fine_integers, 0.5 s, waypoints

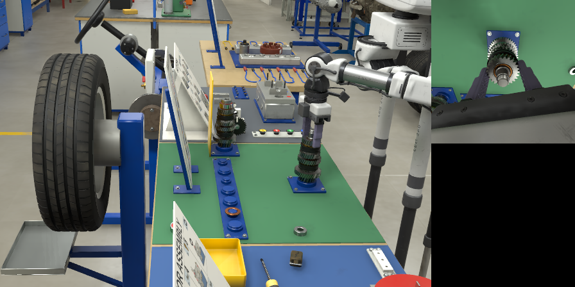R 467 167 154, 0 0 -100, -25 97 0, 54. Base. Camera 883 1626 748, -8 -92 -38, -100 8 4
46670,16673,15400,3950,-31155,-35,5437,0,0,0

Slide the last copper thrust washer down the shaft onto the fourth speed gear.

46722,16688,15945,4017,-31145,-35,6637,-2,3,0
